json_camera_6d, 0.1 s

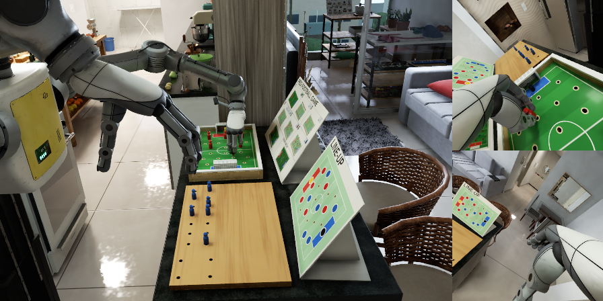R -109 12 534, 4 89 45, 100 -4 -2, 104, tips 9 -10 133, 25 112 135, 7 113 135, -11 113 131. L 27 -8 1494, 4 89 46, 7 -46 89, 7, tips 16 -38 134, 26 -61 136, 7 -61 136, -11 -46 62. Base. Camera 730, -5 -89 -45
{"right": {"position": [-0.109, 0.012, 0.534], "rotation": [0.004, -0.453, 0.891, 0.999, -0.038, -0.024], "gripper": 0.104, "thumb": [0.009, -0.010, 0.133], "index": [0.025, 0.112, 0.135], "middle": [0.007, 0.113, 0.135], "ring": [-0.011, 0.113, 0.131]}, "left": {"position": [0.027, -0.008, 1.494], "rotation": [-0.996, 0.006, 0.085, 0.073, -0.457, 0.886], "gripper": 0.007, "thumb": [0.016, -0.038, 0.134], "index": [0.026, -0.061, 0.136], "middle": [0.007, -0.061, 0.136], "ring": [-0.011, -0.046, 0.062]}, "base": [0.000, 0.000, 0.000]}

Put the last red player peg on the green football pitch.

{"right": {"position": [-0.109, 0.012, 0.534], "rotation": [0.004, -0.453, 0.891, 0.999, -0.038, -0.024], "gripper": 0.104, "thumb": [0.009, -0.010, 0.133], "index": [0.025, 0.112, 0.135], "middle": [0.007, 0.113, 0.135], "ring": [-0.011, 0.113, 0.131]}, "left": {"position": [0.027, -0.001, 1.498], "rotation": [-0.996, 0.006, 0.085, 0.073, -0.458, 0.886], "gripper": 0.000, "thumb": [0.015, -0.045, 0.132], "index": [0.025, -0.056, 0.134], "middle": [0.007, -0.059, 0.134], "ring": [-0.011, -0.046, 0.062]}, "base": [0.000, 0.000, 0.000]}
